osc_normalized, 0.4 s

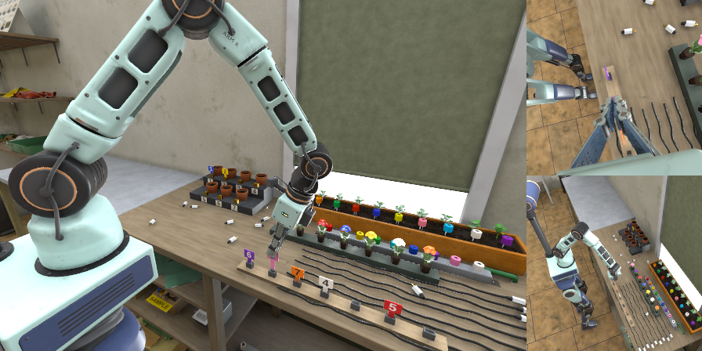R 347 -243 101, 0 34 -94, 100 0 1, 2. Base. Camera -149 -494 516, 82 46 -35, 49 -87 -1

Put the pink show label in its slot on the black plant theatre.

[0.300, 0.285, 0.207, 0.000, 0.000, 0.000, 1.00, 0.000, 0.000, 0.000]
